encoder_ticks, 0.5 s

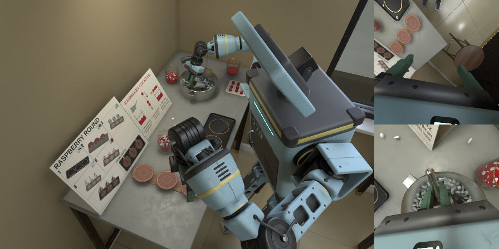R joints 114 120 -112 105 -84 64 -42, 240 -619 953, 33 16 -93, 42 -91 -1, 15. L joints 115 35 -70 95 104 -116 65, 440 181 1247, 0 0 -100, 1 100 0, 110. Torso joints 499. Base. Camera 542 608 1970, -16 -66 -74, -98 22 1
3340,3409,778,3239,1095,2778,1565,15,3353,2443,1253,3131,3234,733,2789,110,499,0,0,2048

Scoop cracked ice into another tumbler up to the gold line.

3288,3366,775,3232,1034,2808,1621,0,3354,2442,1254,3131,3234,733,2790,110,499,0,0,2048
